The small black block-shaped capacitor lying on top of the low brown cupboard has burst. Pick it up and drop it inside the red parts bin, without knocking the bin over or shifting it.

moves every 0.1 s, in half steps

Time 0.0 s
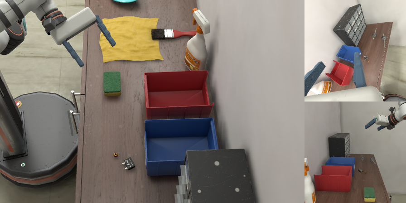C556 R453725429558545432420515442096e372704424

R500500504
R500494504
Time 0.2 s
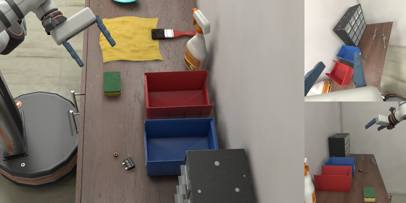C556 R453725429558545432420515442096e372704424

R502482504e502486496
R502466504e505470494
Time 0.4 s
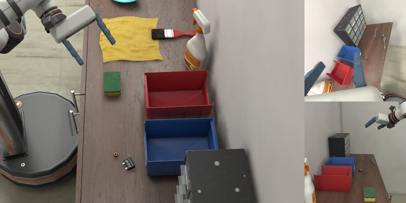C556 R453722429558545432420515442096e372702425

R502454504e502458498
R500446504e495452506
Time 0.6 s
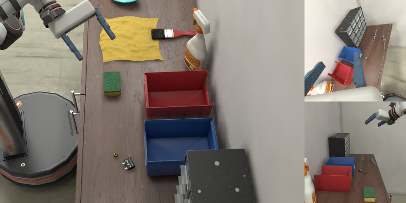C556 R453718429558545432420515442096e371697425

R500450504e498456502
R502458504e502462496
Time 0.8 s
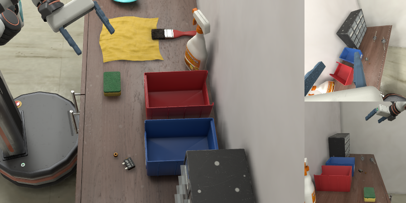C556 R453711430558545432420515442096e371692426

R502460502e502464496
R502460502e502466496
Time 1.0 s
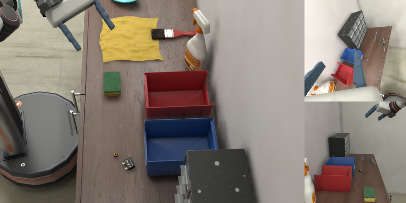C556 R453707429558545432420515442096e371687426

R500464504e505468492
R500474504e512476485
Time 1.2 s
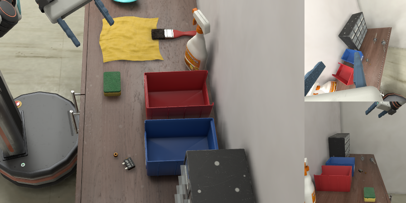C556 R453704429558545432420515442096e371683425

Re511490487
hold
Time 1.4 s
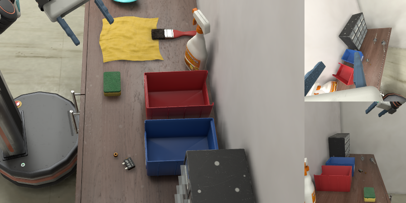C556 R453702429558545432420515442096e372682424

hold
hold
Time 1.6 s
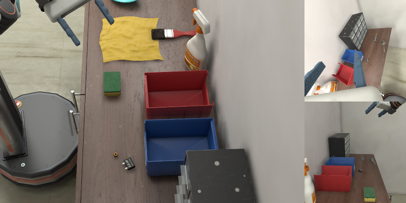C556 R453703429558545432420515442096e372682424

hold
R506508501497500506468
